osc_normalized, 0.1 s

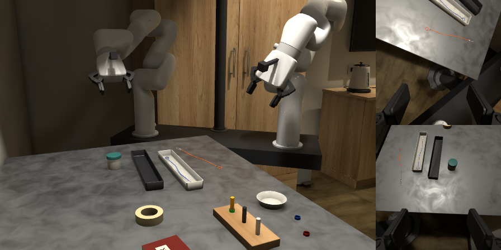R 406 -292 209, 54 46 -71, 64 -77 -1, 89. L 407 235 206, 16 -45 -88, -47 -82 34, 89. Camera 1543 313 399, -93 -27 -25, -28 96 0

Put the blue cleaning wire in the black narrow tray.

[0.000, -0.001, 0.000, 0.000, 0.000, -0.001, -1.00, 0.000, 0.000, 0.000, 0.000, 0.000, 0.000, -1.00]
